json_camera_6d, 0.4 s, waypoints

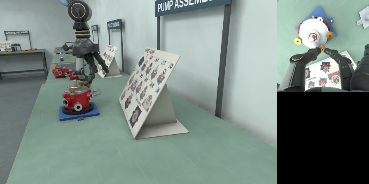R -220 -55 893, 4 96 29, 31 -29 91, 8, tips 0 -17 175, 30 126 155, 0 14 178, -30 126 155. Base. Camera 338, -2 -96 -28
{"arm": {"position": [-0.220, -0.055, 0.893], "rotation": [-0.949, -0.059, 0.310, 0.314, -0.285, 0.906], "gripper": 0.008, "thumb": [0.000, -0.017, 0.175], "index": [0.030, 0.126, 0.155], "middle": [0.000, 0.014, 0.178], "ring": [-0.030, 0.126, 0.155]}, "base": [0.000, 0.000, 0.000]}

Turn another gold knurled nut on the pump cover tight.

{"arm": {"position": [-0.220, -0.052, 0.894], "rotation": [-0.405, -0.248, 0.880, 0.914, -0.146, 0.379], "gripper": 0.008, "thumb": [0.000, -0.015, 0.177], "index": [0.030, 0.126, 0.156], "middle": [0.000, 0.015, 0.178], "ring": [-0.030, 0.126, 0.155]}, "base": [0.000, 0.000, 0.000]}
